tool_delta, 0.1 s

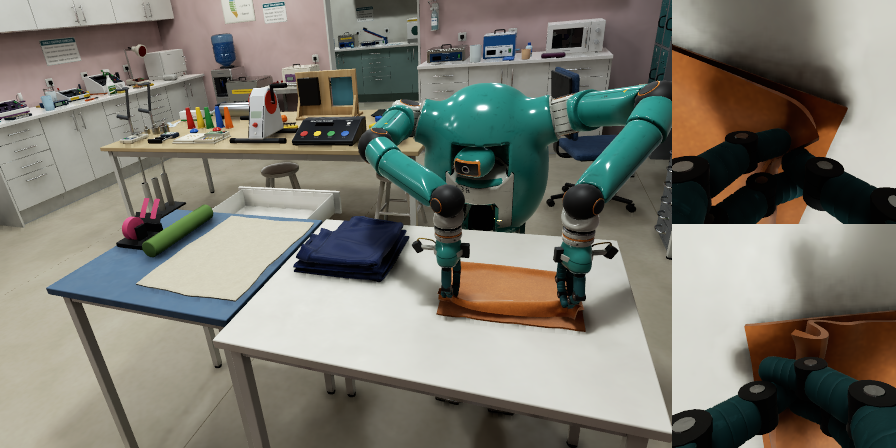R 206 624 921, 2 100 0, 38 -1 93, 0, tips 0 0 143, 12 -5 141, -12 9 146. L 451 624 850, -1 100 0, -7 0 -100, 0, tips 0 7 144, 12 -4 146, -12 8 142. Base. Camera 1476, -4 41 91, 99 10 0

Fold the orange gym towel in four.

R500499502500500500500t500525481i500488492m500475487 L500501501500500500500t500472481i500525485m500514490 B500500500
